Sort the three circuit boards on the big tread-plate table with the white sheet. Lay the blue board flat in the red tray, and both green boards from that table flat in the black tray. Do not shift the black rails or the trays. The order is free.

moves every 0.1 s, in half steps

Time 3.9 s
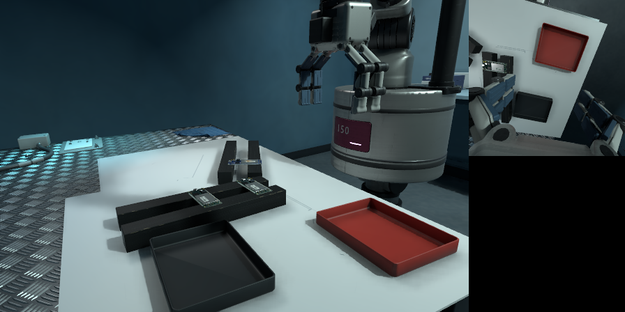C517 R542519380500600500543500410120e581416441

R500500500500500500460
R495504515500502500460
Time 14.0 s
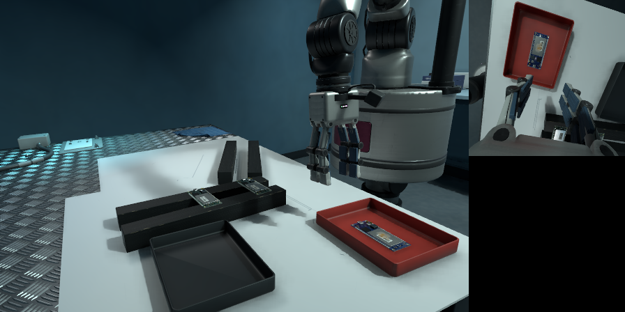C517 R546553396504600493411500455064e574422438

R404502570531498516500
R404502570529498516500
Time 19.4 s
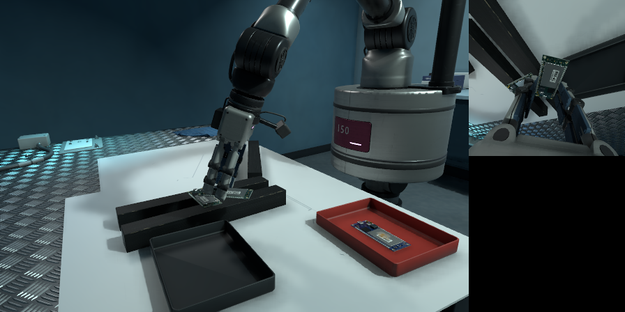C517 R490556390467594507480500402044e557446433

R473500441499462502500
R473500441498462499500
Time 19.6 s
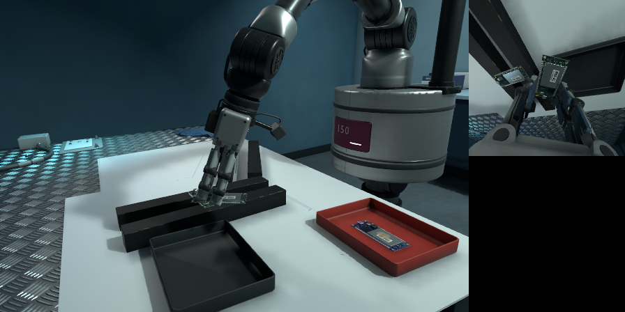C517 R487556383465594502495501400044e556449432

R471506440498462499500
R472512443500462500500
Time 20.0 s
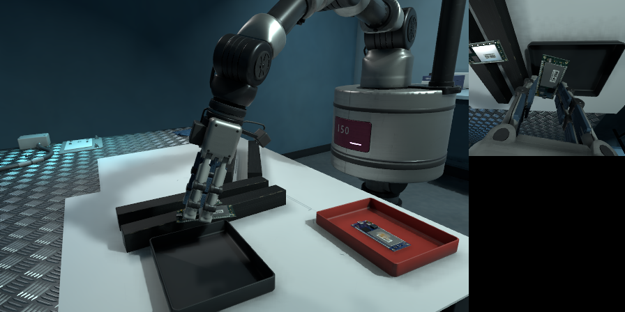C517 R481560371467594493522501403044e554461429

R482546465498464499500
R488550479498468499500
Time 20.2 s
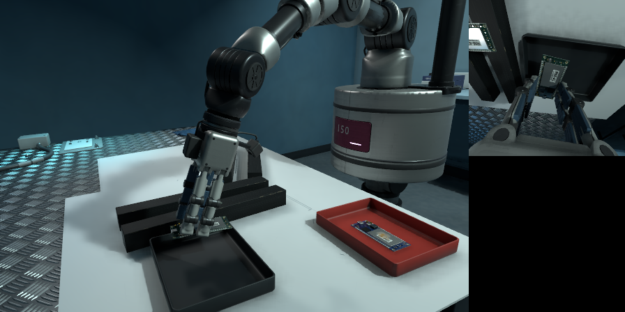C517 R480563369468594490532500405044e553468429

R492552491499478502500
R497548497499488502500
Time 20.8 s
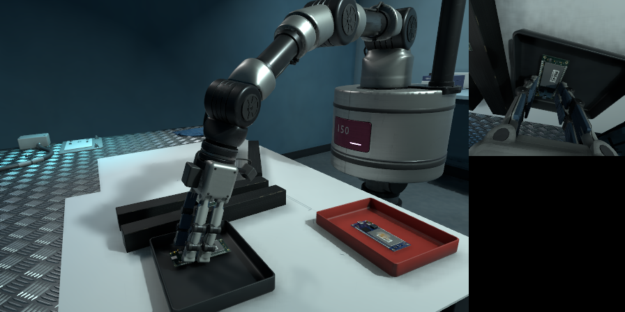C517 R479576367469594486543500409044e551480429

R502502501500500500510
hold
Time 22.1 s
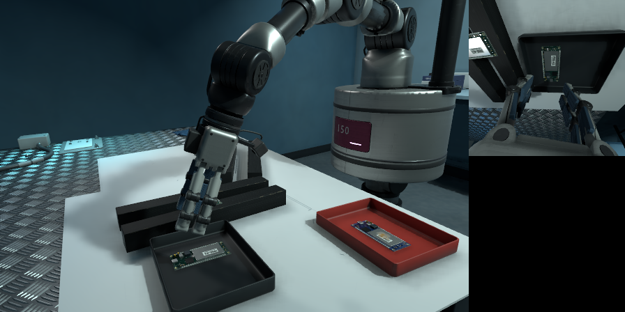C517 R479560369463593495513500401064e554468428

R503462524501536503500
R502470532501536503500
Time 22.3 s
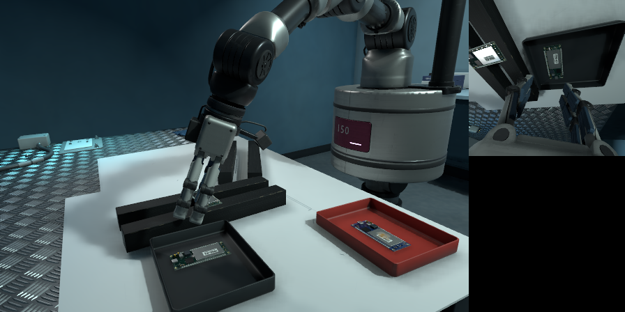C517 R480557371462593499504500400064e555465427

R503476537501536504500
R503486543501536504500
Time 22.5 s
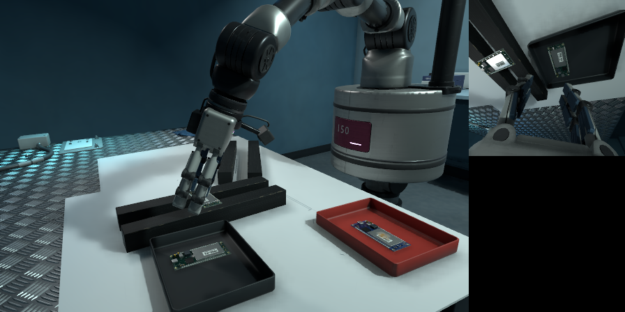C517 R480554375461592504490500400064e555461428

R503492543501536504500
R502498545501538503500
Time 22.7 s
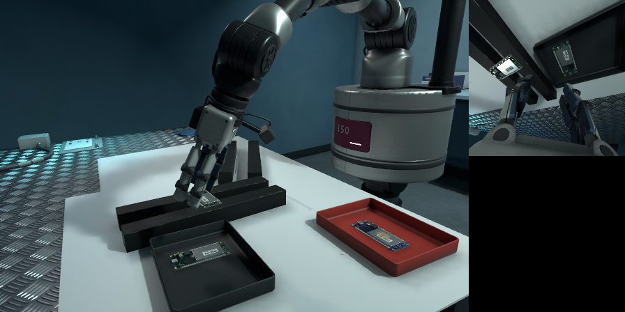C517 R480553380460591509477500403064e556459428

R502498545501538503500
R502500545501538503500
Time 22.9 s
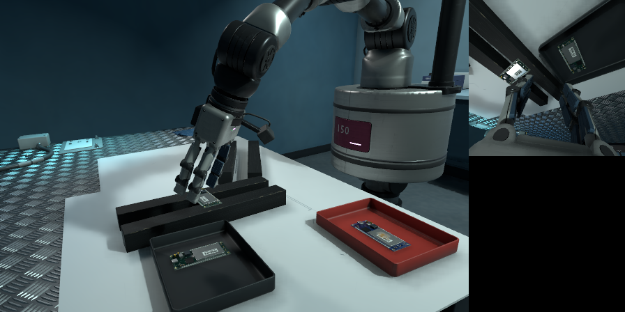C517 R481553386462591516460499408064e555458429

R502500545503536503500
R502502547503536503500
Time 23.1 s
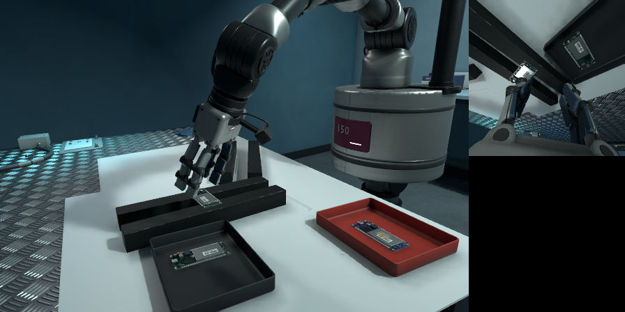C517 R481553389462590520451500413064e555458429

R502502547503538503500
R500500546501538503500
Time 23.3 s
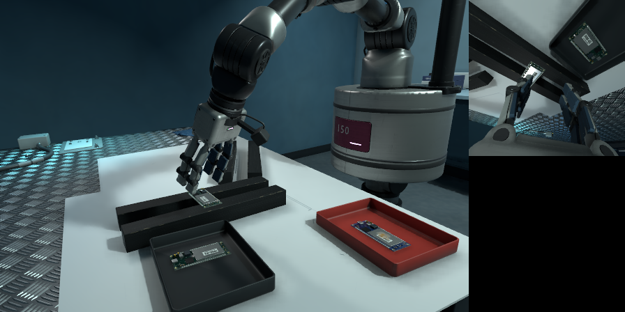C517 R481553395465590528437499423064e554458430

R500502544502536501500
R500506544504536501500
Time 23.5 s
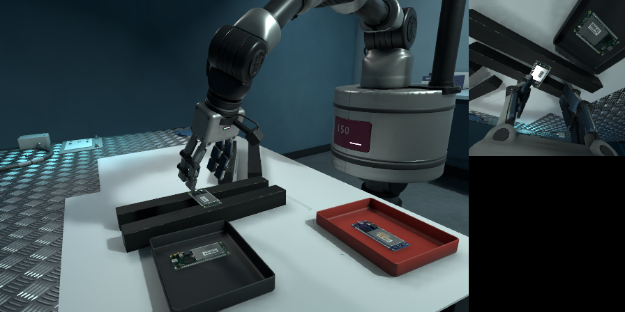C517 R481553399468589531429500429064e553459431

R501508542504536501500
R500512534503530503500
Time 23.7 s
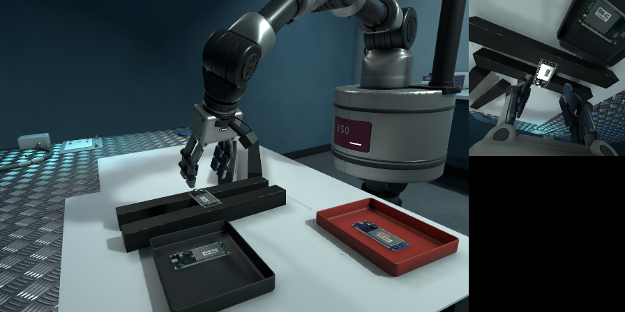C517 R481554405473589537419500442064e552461431

R501516523501524503500
R501512511502514501500
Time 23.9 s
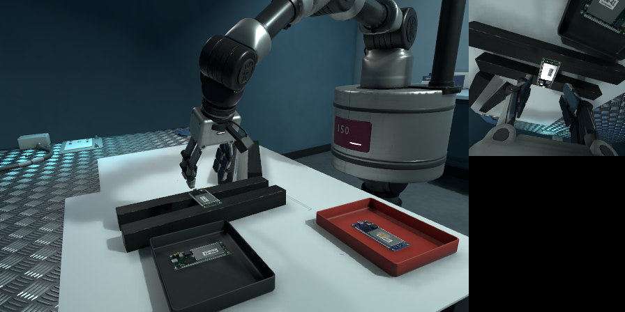C517 R481556407475588540414500448064e551463432

hold
R500500500
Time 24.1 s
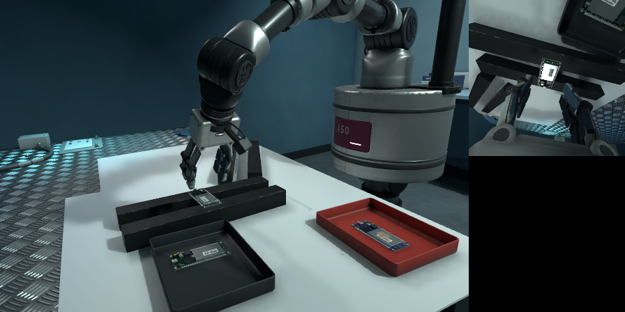C517 R481556407476588541414500449064e550465432

hold
hold
hold
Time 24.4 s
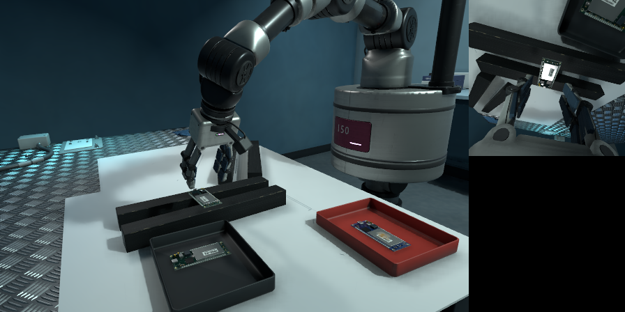C517 R481556407476588541414500449064e551465432

R489512520
R481526538
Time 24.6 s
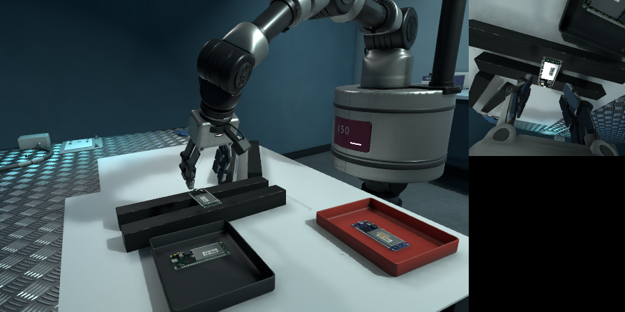C517 R480558409476588541414500449064e550464432

R481540540
R488544524
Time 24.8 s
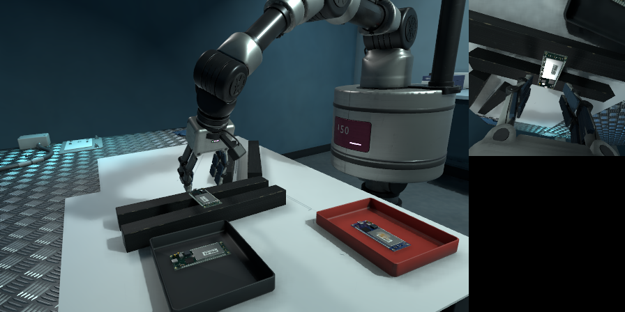C517 R478562413476588541414500449064e548465434

R495540509
R497528503
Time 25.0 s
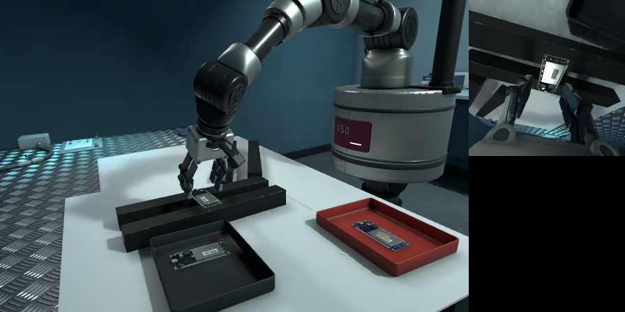C517 R477566414476588541414500449064e547469434

R499514502
hold
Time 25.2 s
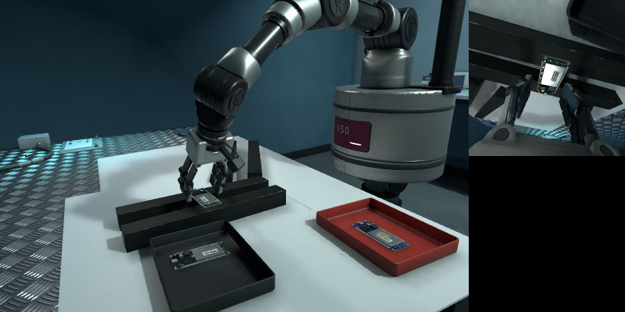C517 R477567414476588541414500449064e547470434

hold
R500500500500500500475
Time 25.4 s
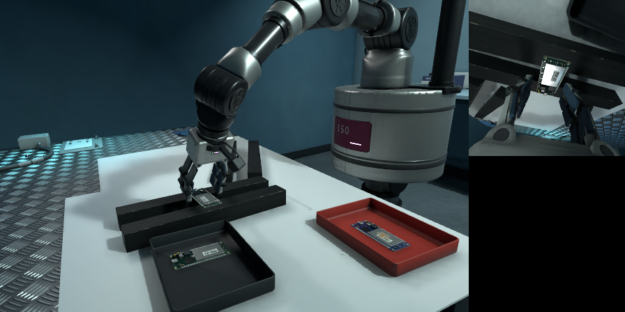C517 R478567414476588541414500449064e547470434

hold
hold
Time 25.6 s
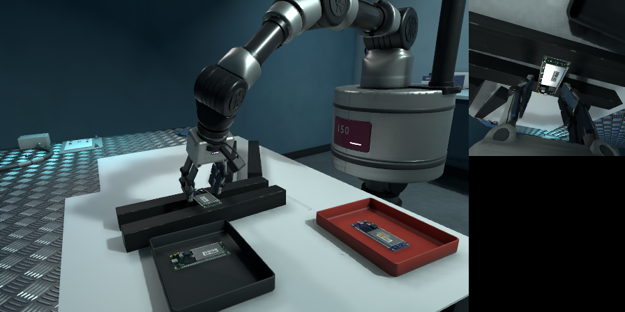C517 R478567414476588541414500449055e547470434

hold
hold
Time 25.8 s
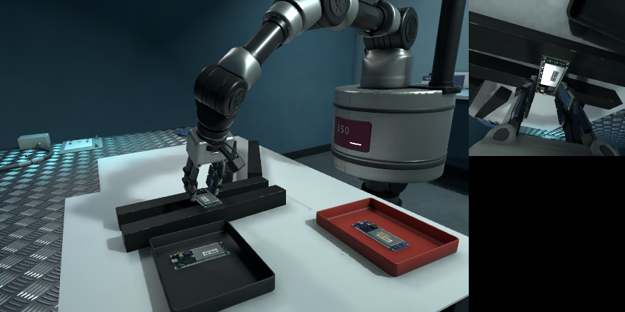C517 R478567414476588541414500449044e547470434

hold
R500498500
R500484500500500500493
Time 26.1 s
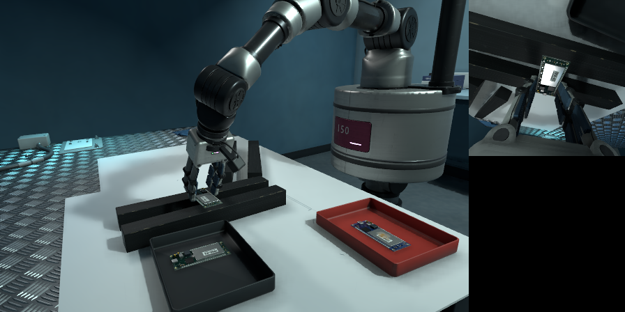C517 R478567414476588541414500449044e547470434

R500468500500500500504
R500452500
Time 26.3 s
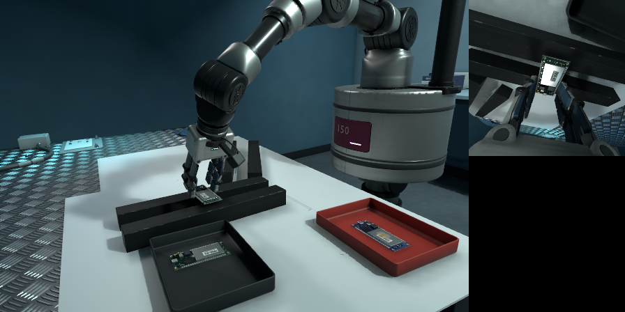C517 R478564414476588541414500449044e547467434

R500450500
R500466500
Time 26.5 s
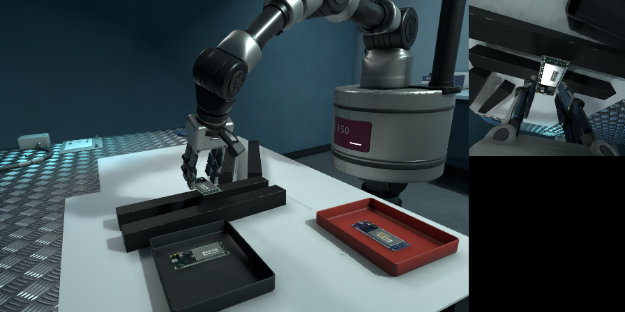C517 R478560414476588540414500449044e548463435

hold
R500500500
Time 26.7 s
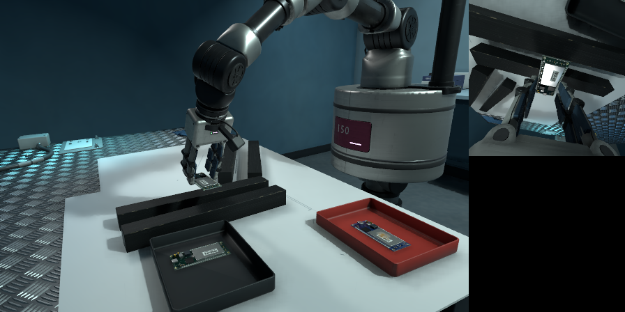C517 R478557414476588541414500449044e548462435

hold
hold
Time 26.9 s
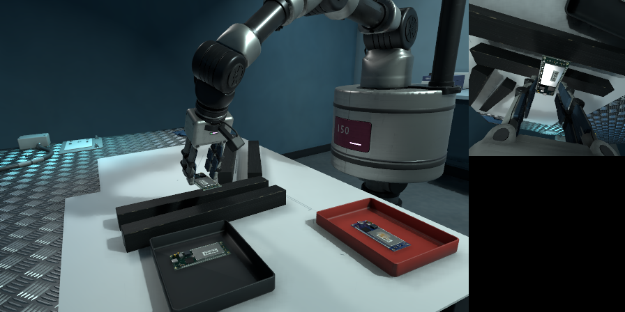C517 R478557414476588541414500449044e548462435

hold
R502496486500490500500
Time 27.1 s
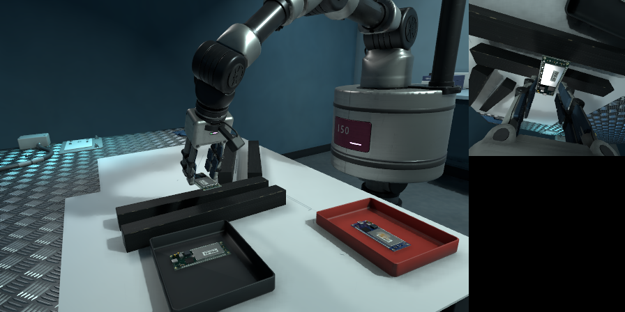C517 R478557414476588540414500448044e548462435

R506490468500480500500
R509490452500472500500
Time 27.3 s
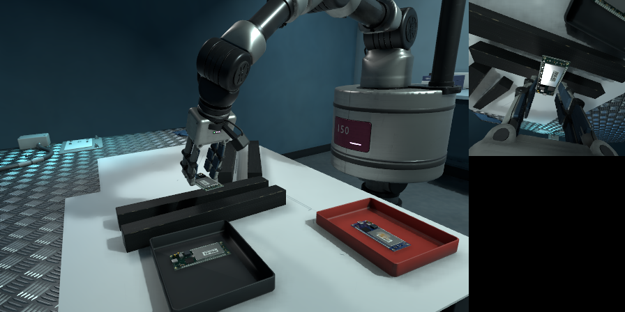C517 R478556410472588538419500441044e549461434

R510496442500466500500
R511500439500464500500
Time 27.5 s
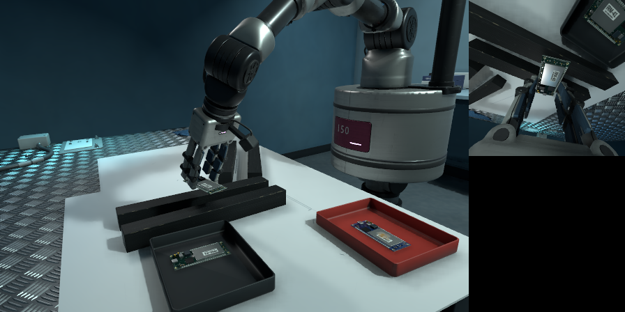C517 R479556403468588534428500431044e551460432

R512500437500462500500
R511500439498462499500
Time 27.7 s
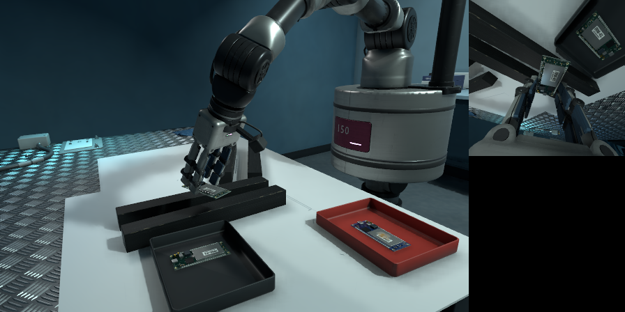C517 R480556398464588531435500424044e554460430

R511500439498462499500
R509498438500462500500
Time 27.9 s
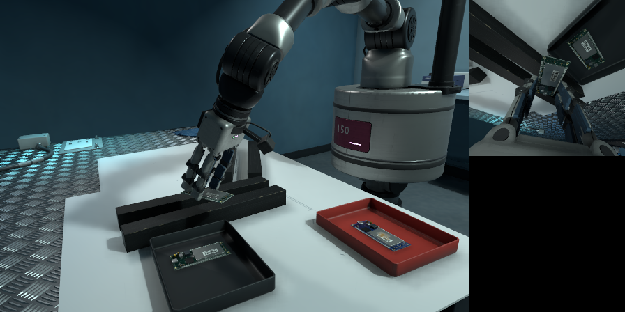C517 R482556390459588524450500414044e556459428

R510498436500464500500
R509500438500464500500
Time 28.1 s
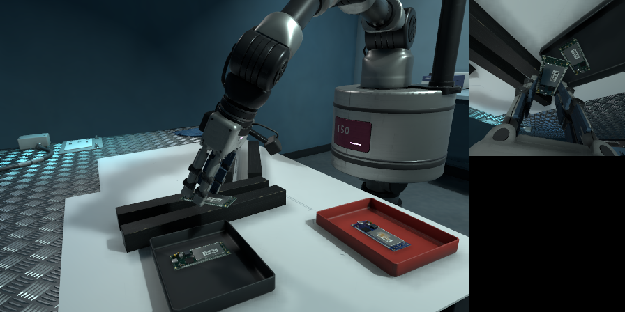C517 R483556383457588518462500408044e557460427

R511500439498462499500
R511500440498462499500
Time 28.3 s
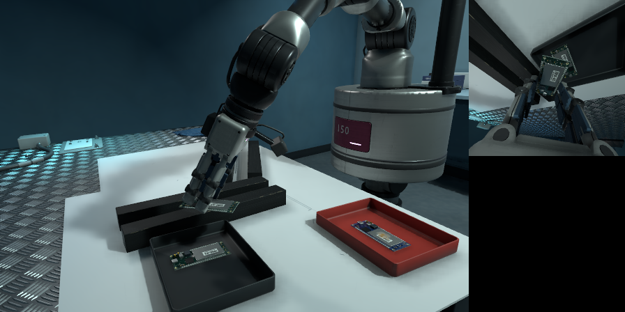C517 R484556377455588512475500403044e559460425

R509500440500464500500
R509502438500464500500
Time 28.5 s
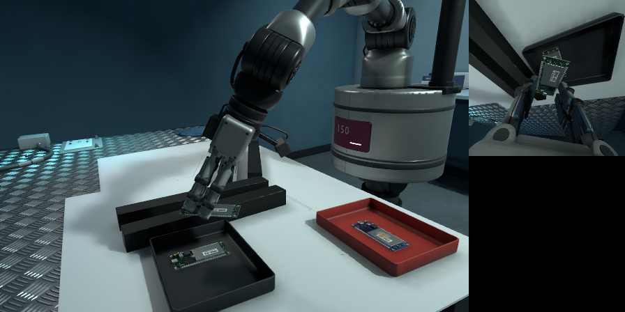C517 R485556372454588508485501401044e560461424

R509504438500462500500
R509506440497462501500
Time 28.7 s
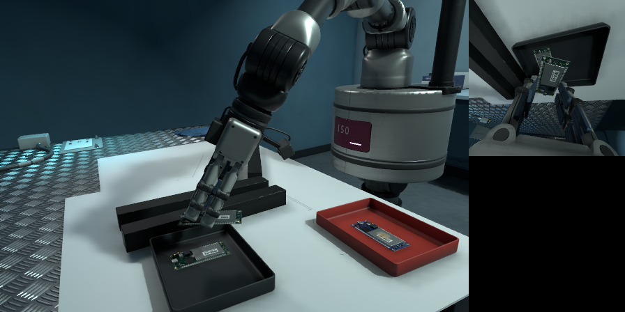C517 R486556364453588500502501400044e561463423

R508514442498462499500
R507526446500462500500
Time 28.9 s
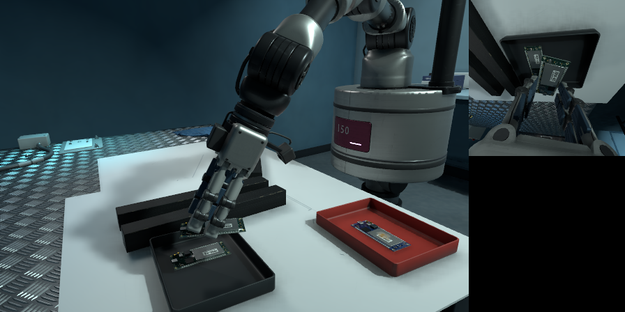C517 R487558358454588493516500401044e561465422

R505534451500464500500
R505542466497466501500
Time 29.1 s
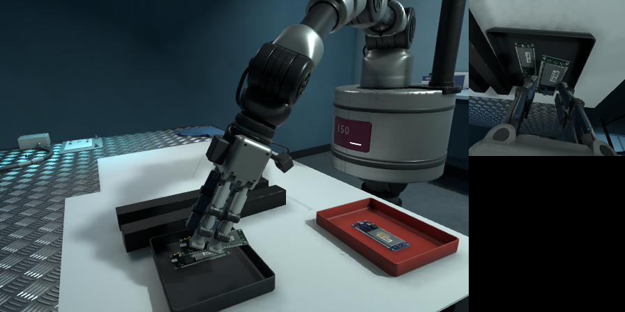C517 R487562353455588487529501404044e561470421

R502548480497470501500
R501550492500478500500
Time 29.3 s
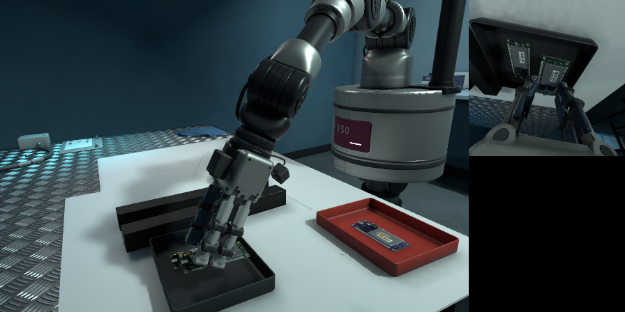C517 R488566351456588483537500407044e561473421

R499548497500486500500
R500540500
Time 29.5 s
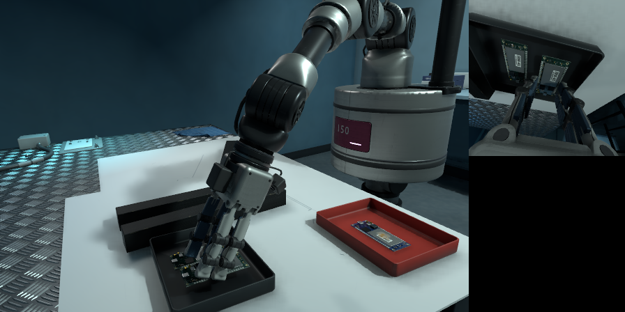C517 R487571351457588481542501409044e560477421

R499530502
R500516500
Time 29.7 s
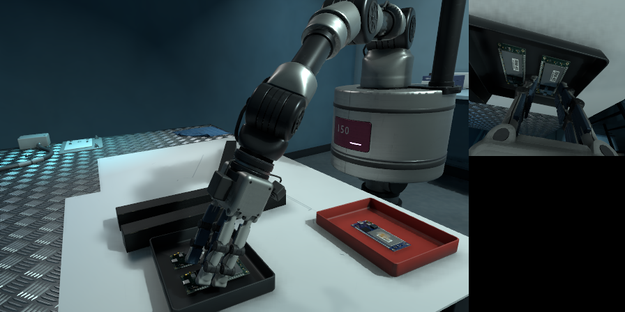C517 R487575351457588480543500410044e560480421

R500506500501500498515
R500500500500500500510
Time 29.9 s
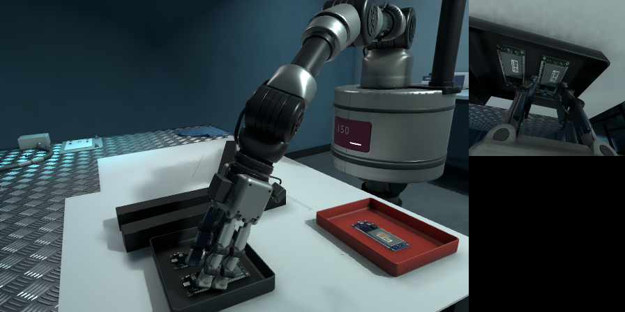C517 R487575351458588480543500410046e560481421

hold
hold
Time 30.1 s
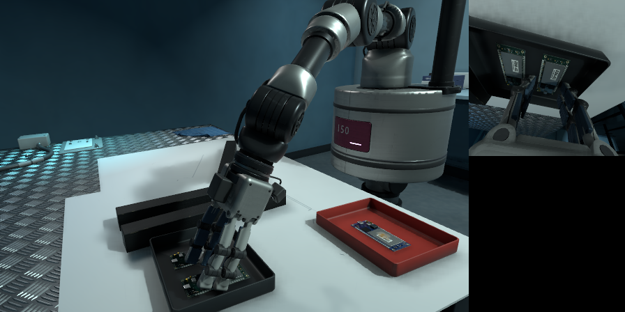C517 R487575351457588480543500410054e560481421

hold
hold
R500472500
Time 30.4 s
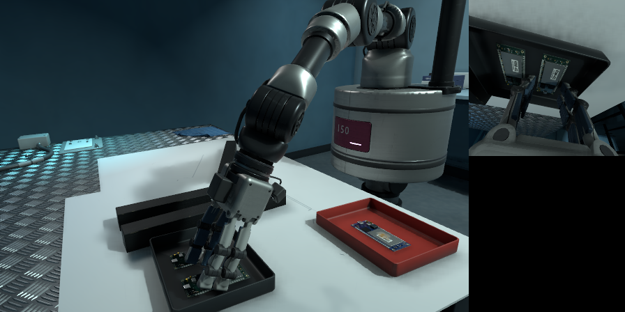C517 R487575351457588480543500410054e560481421

R500444500500500500510
R500416500
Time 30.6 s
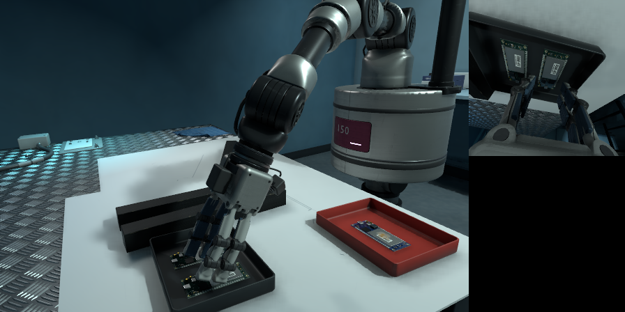C517 R487569351457588480543500410056e560475422

R502410501501500498500
R500414500
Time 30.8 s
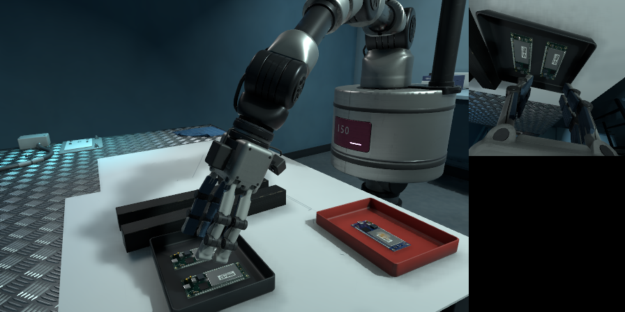C517 R487563351457588480543500410064e560467422

R500428500
R500460500
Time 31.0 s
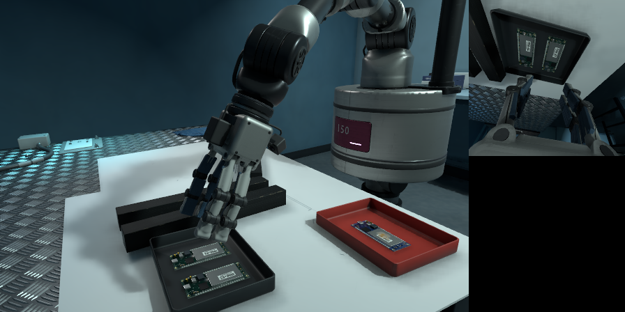C517 R488552351457588480543500410064e561462423

R500486500
hold
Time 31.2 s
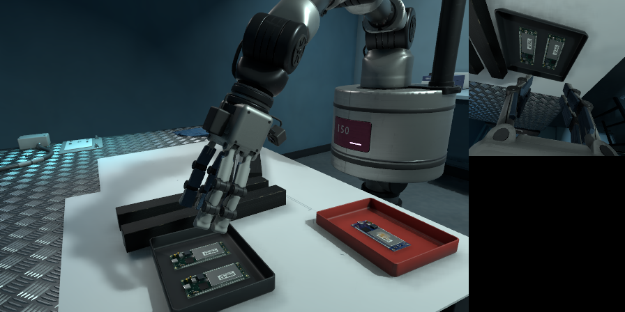C517 R488550351458588480543500410064e561461423

hold
hold
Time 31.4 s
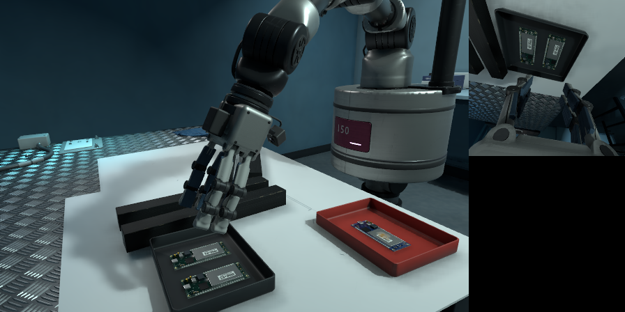C517 R488550351458588480543500410064e561461423

hold
hold
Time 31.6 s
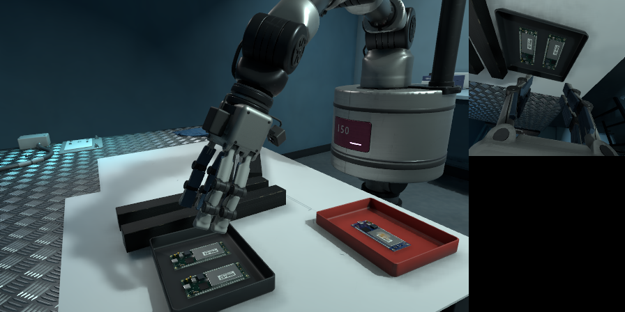C517 R487550351458588480543500410064e561461423

hold
hold
